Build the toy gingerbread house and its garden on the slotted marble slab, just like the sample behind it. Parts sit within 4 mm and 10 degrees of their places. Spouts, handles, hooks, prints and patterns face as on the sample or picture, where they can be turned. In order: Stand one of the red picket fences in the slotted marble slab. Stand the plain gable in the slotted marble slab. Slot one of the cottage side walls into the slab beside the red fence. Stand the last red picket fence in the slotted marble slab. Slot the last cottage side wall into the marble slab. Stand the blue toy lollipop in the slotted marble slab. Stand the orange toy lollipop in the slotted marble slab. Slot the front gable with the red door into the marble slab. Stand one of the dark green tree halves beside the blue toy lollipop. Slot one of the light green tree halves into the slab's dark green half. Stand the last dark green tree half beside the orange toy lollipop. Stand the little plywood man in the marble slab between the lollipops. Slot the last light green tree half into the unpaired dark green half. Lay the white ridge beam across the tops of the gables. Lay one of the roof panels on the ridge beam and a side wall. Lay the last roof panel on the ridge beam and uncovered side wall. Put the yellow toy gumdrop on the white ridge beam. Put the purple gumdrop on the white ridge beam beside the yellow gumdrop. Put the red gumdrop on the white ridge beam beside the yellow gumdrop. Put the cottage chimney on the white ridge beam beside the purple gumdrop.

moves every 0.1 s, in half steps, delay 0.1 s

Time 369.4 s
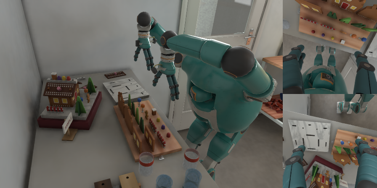C530 R505606518500600499556499417126t500425646i512574647m488574647e515568590 L531614455500600501443500582126t500575645i512426647m488426647e575555396

hold
B500501495
B502502484
B503504468
B505507453
B506509441
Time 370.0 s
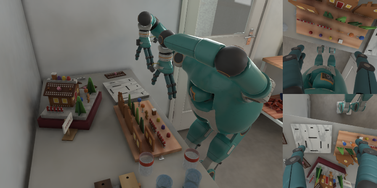C530 R507606526500600499549499413126t500425646i512574647m488574647e523568596 L527614460500600501451500587126t500575645i512426647m488426647e567555398

B507509434
B507509430
B507509432
B507509437
B506508446
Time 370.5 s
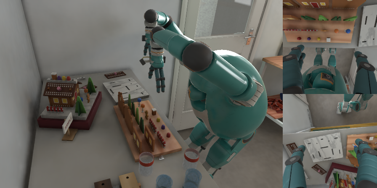C530 R517606545500600499526499403126t500425646i512574647m488574647e549568609 L520614477500600500474500596126t500575645i512426647m488426647e542555406

B504506458
B503504473
B501501488
hold
hold
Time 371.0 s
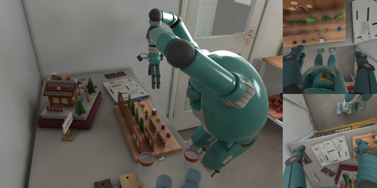C530 R521606551500600499517499401126t500425646i512574647m488574647e560568612 L518614483500600500482500598126t500575645i512426647m488426647e534555411

hold
hold
Rt500504500i500496500m500496500 L501500484500494500500
Rt500512500i500488500m500488500 L505500466500488500500
L509500443500482500500
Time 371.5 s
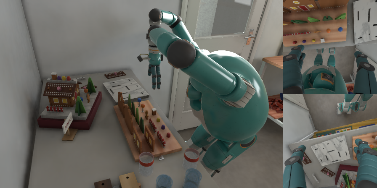C530 R521606551500600499517499401122t500430646i512569647m488569647e559568612 L519614480500600500478500598126t500575645i512426647m488426647e535555407

Rt500510499i500489499m500489499 L512500425500476500500
Rt500507499i500490499m500490499 L513500415500474500500
Rt500506500i500489500m500489500 L513498413500472500500e545498421
Rt500506500i500488500m500488500 L514498411500470500500
Rt500506500i500487500m500487500 L514498411500470500500
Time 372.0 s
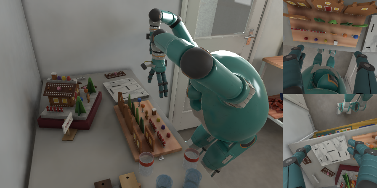C530 R521606551500600499517499401092t500443646i512551647m488551647e559568612 L522614457500600501455499589126t500575645i512426647m488426647e546555387

Rt500507500i500488500m500488500 L514500411498472498500
Rt500508500i500488500m500488500 L514500411498472498500
Rt500509500i500488500m500488500 L514500411500472500500e564514435
Rt500509500i500488500m500488500 L514500411500472500500
Rt500509500i500488500m500488500 L514498411500470500500
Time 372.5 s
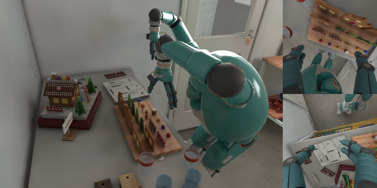C530 R521606551500600499517499401062t500454646i512534647m488534647e559568612 L526614433500600501433499574126t500575645i512426647m488426647e562559368

Rt500509500i500488500m500488500 L514500411498470500500
Rt500512500i500488500m500488500 L514500411498472500500
Rt500512500i500489500m500489500 L514500411498472500500
Rt500512500i500495500m500495500 L514500411500472500500
Rt500512500i500496500m500496500 L514498411500470500500
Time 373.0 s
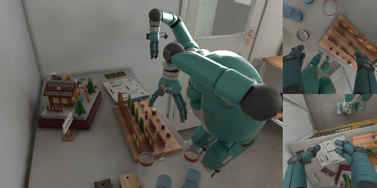C530 R521606551500600499517499401031t500470646i512518647m488518647e559568612 L530614409500600501415499553126t500575645i512426647m488426647e581568355

Rt500512500 L514498411498470500500
Rt500503499i500496499m500496499 L513500413498472500500
Rt500510496i500490497m500490497 L513500413500472500500
Rt500502500i500499500m500499500 L514500411500472500500
Rt500511497i500494498m500494498 L514500411498472500500
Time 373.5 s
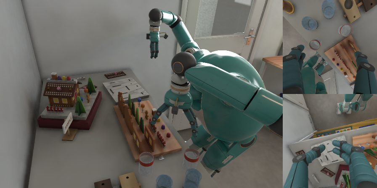C530 R521606551500600499517499401011t500483643i512511645m488511645e559568612 L534614385499600501404499528126t500575645i512426647m488426647e597576350

Rt500498502i500505502m500505502 L513500413498470500500
Rt500499501i500504501m500504501 L513500413500470500500
Rt500497502 L514500411500472500500e530520497
L513500413498472500500
L513500421498474500500
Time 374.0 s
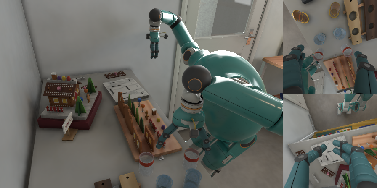C530 R521606551500600499517499401016t500483645i512516646m488516646e559568612 L539614359499600501400499498126t500575645i512426647m488426647e607581349

L511500437498480500500
L508500456498486500500
L504500478
L501500494500498500500
hold
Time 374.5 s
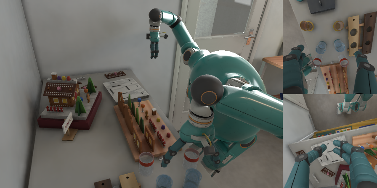C530 R521606551500600499517499401016t500483645i512516647m488516647e559568612 L540614351499600501401499489126t500575645i512426647m488426647e609582349

hold
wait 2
R496500498496504500500
R492502497492510499500
R486502495490514501500
R483504493486516499500
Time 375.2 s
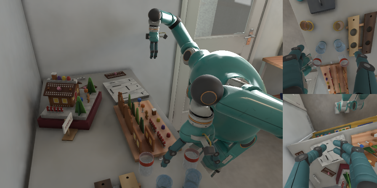C530 R519606550500600494511494401016t500483645i512516647m488516647e558571613 L540614351499600501401499490126t500575645i512426647m488426647e609582349

R479504490482520498500
R475506486480524496500
R472506480478526494500e473538506
R468506471477528492500e460548503
R463506461477528490500e448552496
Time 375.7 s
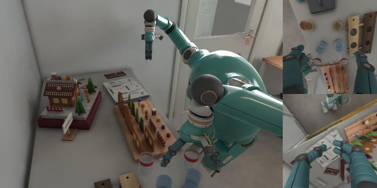C530 R512608544501596473485474405016t500483645i512516647m488516647e550582615 L540614351499600501401499490126t500575645i512426647m488426647e609582349

R462508453477530486500e445550489
R463504443477528484500
R464502433480528480500
R467502421482526476500
R472502407486524477500e422524445
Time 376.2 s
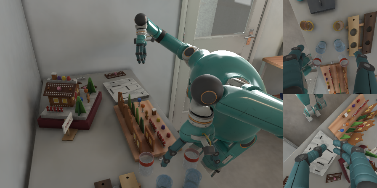C530 R503608528509589456459463417016t500483645i512516647m488516647e532595608 L540614351499600500401499490126t500575645i512426647m488426647e609582349

R479500398492522475500e423512435 Le498502500
R485496390498522476500e422500423
R496494383502520478500e425494413
R506492378508520481500e432482406
R516496379513520483500e440468399
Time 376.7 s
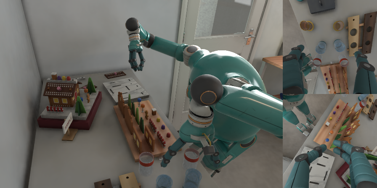C530 R501607497519586454436475427016t500483645i512516647m488516647e511594585 L540614351500600500401500490126t500575645i512426647m488426647e609582349

R522496381517520487500e452458398
R530500386521520492500e463446390
R535504393522522496500e475444394
R538506401522522502500e489438397 Le498502500
R538510411523522508500e498440400
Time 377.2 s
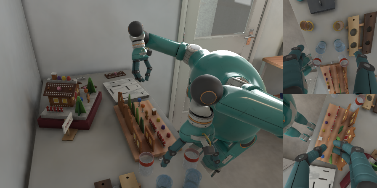C530 R510609465516594470421495439016t500483645i512516647m488516647e502580556 L540615351500600500401500490126t500575645i512426647m488426647e609582349

R535514423523524510500e508442404
R532510432521524514500e519436413
R527516444519524516500e525444424
R524512452515522517500e528450430
R517512461513520517500e529456440
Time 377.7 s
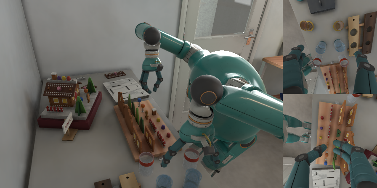C530 R517612450500599485411494455016t500483645i512516647m488516647e507565533 L540614351499600500401499490126t500575645i512426647m488426647e609582349

R513512469511516517500e528462448
R510510475507514517500e526470458
R508506481505512514500e523476468
R503504486505510510500e518482475
R501502492503506506500e511490485
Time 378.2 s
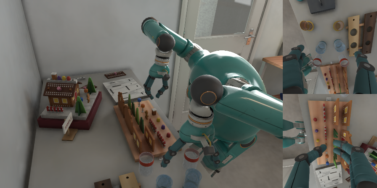C530 R519614444485599494407484466016t500483645i512516647m488516647e514557521 L540614351499600501401499490126t500575645i512426647m488426647e609582349

Re504496494
R500502500
hold
hold
R502496500
R502498500
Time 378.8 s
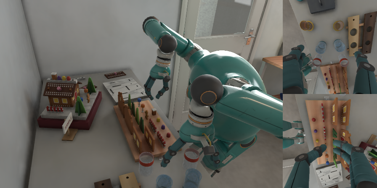C530 R519615444484599495407483467016t500483645i512516647m488516647e515556521 L540614351499600501401499490126t500575645i512426647m488426647e609582349

R500528500
R500568500
R500592500
R500598500e481538492
R502596500e485536489
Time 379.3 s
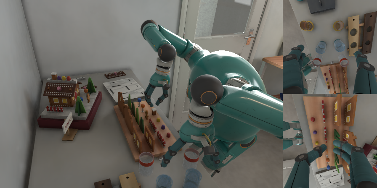C530 R519632443484599495407483467016t500483645i512516647m488516647e511564519 L540614351499600501401499490126t500575645i512426647m488426647e609582349

R502584500e487536487
R502566502e489530493
R500542500
R500520500
R500506500
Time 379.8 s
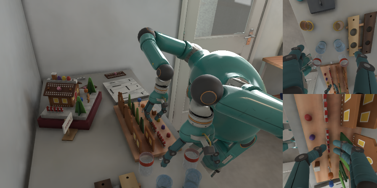C530 R520647443484599495407483467016t500483645i512516647m488516647e509570517 L540614351499600501401499490126t500575645i512426647m488426647e609582349

hold
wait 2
R500514500498500500500
R502530498
R502536500
R500528500
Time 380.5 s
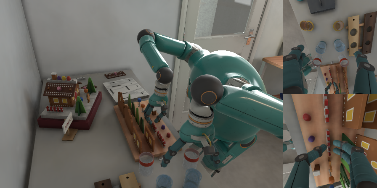C530 R520651443484599494407483467016t500483645i512516647m488516647e508573516 L540614351499600501401499490126t500575645i512426647m488426647e609582349

R500516500
R500506500
hold
Rt500504500i500496500m500496500
Rt500505500i500495500m500495500
hold
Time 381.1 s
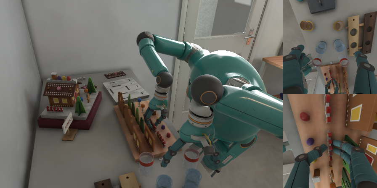C530 R520654443484599494407483467011t500486645i512514647m488514647e507574516 L540614351499600501401499490126t500575645i512426647m488426647e609582349

Rt500505500i500495500m500495500
Rt500505500i500495500m500495500
Rt500505500i500495500m500495500
Rt500501499i500499499m500499499
Rt500505497i500496498m500496498
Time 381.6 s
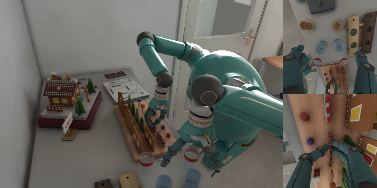C530 R520654443484599494407483467003t500489646i512510647m488510647e507574516 L540614351499600501401499490126t500575645i512426647m488426647e609582349

Rt500509496i500494497m500494497
Rt500511495i500492497m500492497
R500498500
R500488500i500492497m500492497
R500474500500502500500
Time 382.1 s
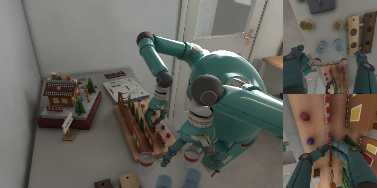C530 R520653443484599494407483467001t500491645i512509646m488509646e508574516 L540614351499600501401499490126t500575645i512426647m488426647e609582349

R498454502500504500500
R495436508500506500500
R486422523500510500500e509454533
R479418540500516500500e510448551
R467426559500522500500
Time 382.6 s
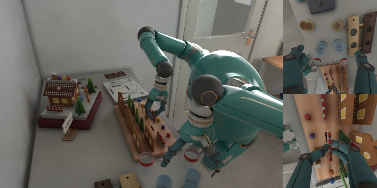C530 R518638447484599494405483473001t500491645i512509646m488509646e509564523 L540614351499600501401499490126t500575645i512426647m488426647e609582349

R460446575502526500500
R455466584500530500500
R452480590500532500500
R450492592502532498500
R450500592502532498500e505500583
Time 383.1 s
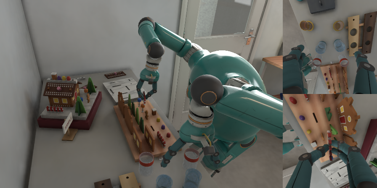C530 R506627469483599499401483499001t500491645i512509646m488509646e509561546 L540614351499600501401499490126t500575645i512426647m488426647e609582349

R450506592502532500500e509502581
R450504592500532500500e513504579
R450504594500532500500
R450504592502532500500
R450504592502532500500
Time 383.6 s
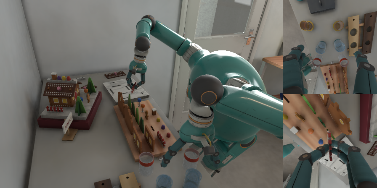C530 R491628496484599505406483531001t500491645i512509646m488509646e512563567 L540614351499600501401499490126t500575645i512426647m488426647e609582349

R450504592502532500500
R450504592502532500500
R450504592500532502500e526510552
R450504592500532502500
R450502592502532500500
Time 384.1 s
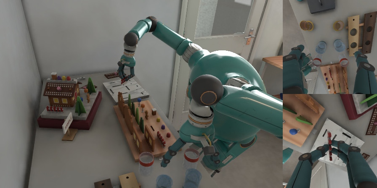C530 R477629522486599509420483558001t500491645i512509646m488509646e519567583 L540614351499600501401499490126t500575645i512426647m488426647e609582349

R450504592502532500500
R448508594500532500500
R450514594500532500500e516512527
R452520590502532500500
R453532584502528502500
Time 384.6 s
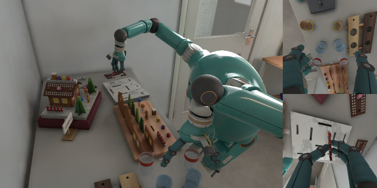C530 R464631544490599513439484577001t500491645i512509646m488509646e523571591 L540614351499600501401499490126t500575645i512426647m488426647e609582349

R457548579502526502500
R469564560502522500500
R479570540500516500500
R488558519500508502500
R496540506e496504498
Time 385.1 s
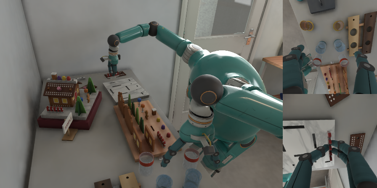C530 R455646561493599515455483588001t500491645i512509646m488509646e521578594 L540614351499600501401499490126t500575645i512426647m488426647e609582349

R500520500e496498496
R500506500500500500500e500500500
hold
R500500500
hold
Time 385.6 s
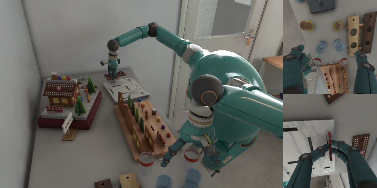C530 R455650561492599515456483588001t500491645i512509646m488509646e521578593 L540614351499600501401499490126t500575645i512426647m488426647e609582349

hold
hold
R498500500498500500500
R498500498496500500500
R498500498494500498500
R498500500
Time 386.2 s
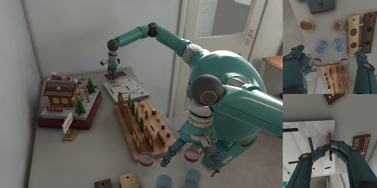C530 R455650561493599513456486588001t500491645i512509646m488509646e521578593 L540614351499600501401499490126t500575645i512426647m488426647e609582349

R498502500498500500500
R498506500
R500510500
R500514500
R500514500
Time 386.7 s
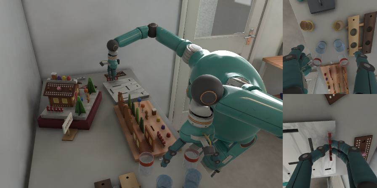C530 R455653561493599512456486589001t500491645i512509646m488509646e521579593 L540614351499600501401499490126t500575645i512426647m488426647e609582349

R500512500
hold
R500502500
hold
hold
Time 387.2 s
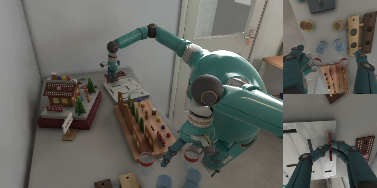C530 R455654561493599512456486589001t500491645i512509646m488509646e520580593 L540614351499600501401499490126t500575645i512426647m488426647e609582349

Rt500505498i500496498m500496498
Rt500499500i500499500m500499500
Rt500498500i500502500m500502500
Rt500497500i500503500m500503500
Rt500497500i500504500m500504500
Rt500495500i500505500m500505500
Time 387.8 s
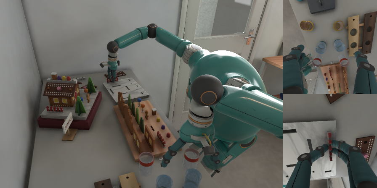C530 R455654561493599512456486589008t500487645i512513647m488512647e520580593 L540614351499600501401499490126t500575645i512426647m488426647e609582349

hold
hold
hold
Rt500499500
R500492500
R500476500
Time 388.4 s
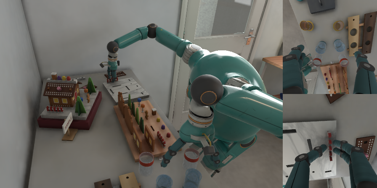C530 R455653561493599512456486589015t500483645i512516647m488516647e520579593 L540614351499600501401499490126t500575645i512426647m488426647e609582349

R503460488498494500500t500499500i500501500m500501500
R509452467498484500500
R515456445500474498500
R518462429498466498500
R523470422498462498500e490480477
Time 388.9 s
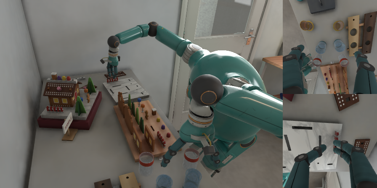C530 R458641548492599509438488577017t500482645i512517647m488517647e520576592 L540614351499600501401499490126t500575645i512426647m488426647e609582349

R523474420498462498500
R521476421498462498500
R521478421498460498500
R521478421498460498500
R521478419498462498500
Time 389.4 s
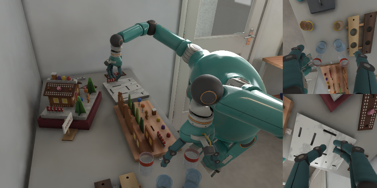C530 R464635526491599504414490549017t500482645i512517647m488517647e516572584 L540614351499600501401499490126t500575645i512426647m488426647e609582349

R523478420498462498500e481484458
R523478422500460498500
R521478421500460498500
R521478421498462496500
R521478421498462496500
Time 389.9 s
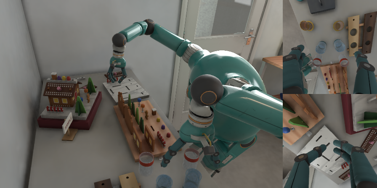C530 R470629507492600501402492518017t500482645i512517647m488517647e511569572 L540614351499600500401499490126t500575645i512426647m488426647e609582349

R521478421498460498500e484488446
R521480421500460498500e487486443
R521480419500462498500
R521484423500464498500
R518488429500464498500
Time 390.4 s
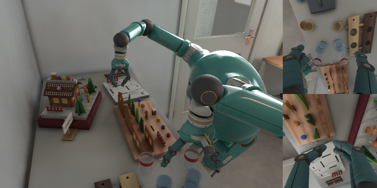C530 R476624485494600499402494482017t500482645i512517647m488517647e507567556 L540614351499600500401499490126t500575645i512426647m488426647e609582349

R515496443500472498500
R511508461500482500500
R506512480500490500500
hold
hold
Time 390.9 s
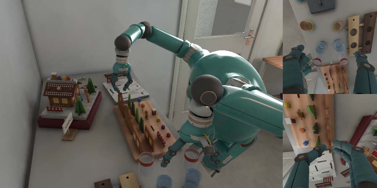C530 R479625476495600498406495467017t500482645i512517647m488517647e505568548 L540614351499600501401499490126t500575645i512426647m488426647e609582349

hold
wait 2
R500514500
R498528500498500500500
R500542500e496512504
R500550500
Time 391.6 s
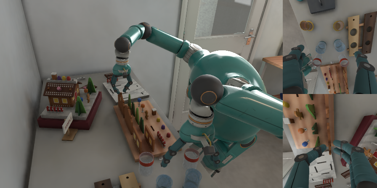C530 R478629476495600497406495467017t500482645i512517647m488517647e505570549 L540614351499600501401499490126t500575645i512426647m488426647e609582349

R500544500
R500530500
R502514500
R502506500
hold
